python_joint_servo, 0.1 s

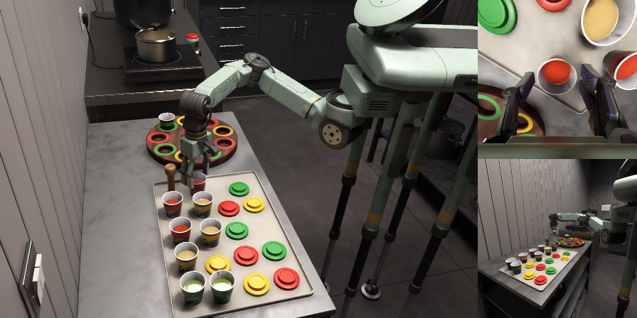R joints 45 105 -83 108 -74 92 -75, 680 89 876, 0 0 -100, 65 76 0, 70. Torso joints 585. Base. Camera 626 1120 1657, -6 -82 -57, -100 4 5
arm.servo_j([0.787, 1.827, -1.443, 1.893, -1.283, 1.608, -1.310])
arm.gripper.move(0.070)
torso.move(0.585)
base.move(0.000, 0.000, 0.000)

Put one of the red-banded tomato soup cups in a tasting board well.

arm.servo_j([0.788, 1.816, -1.458, 1.902, -1.298, 1.595, -1.307])
